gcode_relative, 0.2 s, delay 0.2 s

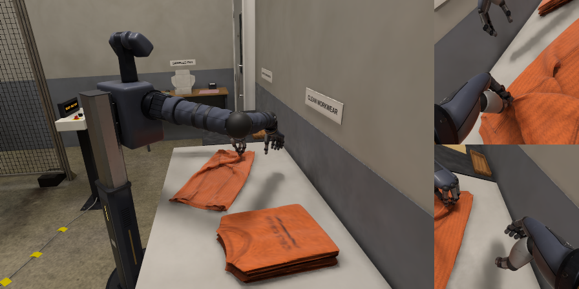R 541 -398 976, -2 13 -99, 99 15 0, 60, tips 15 9 124, 21 84 125, 4 84 125, -12 84 122, -27 87 110. L 583 -153 878, 4 -17 -98, -25 95 -17, 0, tips 13 -41 125, 21 -47 125, 5 -52 127, -13 -47 121, -28 -49 110. Base. Camera -505 -1146 1499, 63 69 -36, 72 -69 -5

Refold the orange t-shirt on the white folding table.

T1 G91 G1 X0.0 Y0.0 Z0.0 A0.0 B0.0 C0.0 S60.2
T2 G91 G1 X-0.7 Y-0.1 Z-7.8
